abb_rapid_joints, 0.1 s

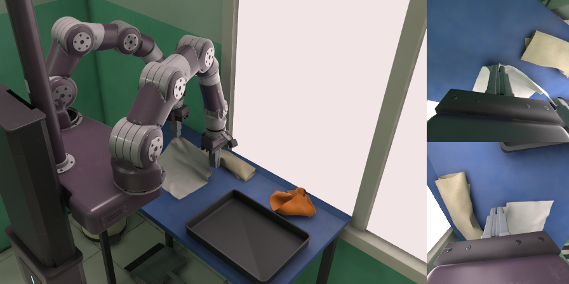R joints -16 51 21 86 0 21 -79, 462 -73 81, 0 0 -100, -100 -8 0, 2. L joints -4 33 61 52 4 34 -164, 487 151 89, 1 -4 -100, 27 -96 4, 2. Torso joints 804. Base. Camera -444 -913 1041, 60 56 -58, 69 -72 1
T_ROB_R: MoveAbsJ [-16.2,50.6,21.3,86.5,0.0,21.4,-78.6], vmax, fine, tool0;
T_ROB_R: g_MoveTo 1.8;
T_ROB_L: MoveAbsJ [-3.9,32.7,60.5,52.4,4.2,33.9,-163.8], vmax, fine, tool0;
T_ROB_L: g_MoveTo 2.0;
Set_torso [804.4];
Set_base [0.0,0.0,0.0];

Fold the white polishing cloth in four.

T_ROB_R: MoveAbsJ [-16.4,50.1,21.7,87.1,-0.1,20.9,-78.3], vmax, fine, tool0;
T_ROB_R: g_MoveTo 5.5;
T_ROB_L: MoveAbsJ [-3.9,32.0,60.9,52.9,4.2,33.6,-163.8], vmax, fine, tool0;
T_ROB_L: g_MoveTo 4.7;
Set_base [0.0,0.1,0.0];
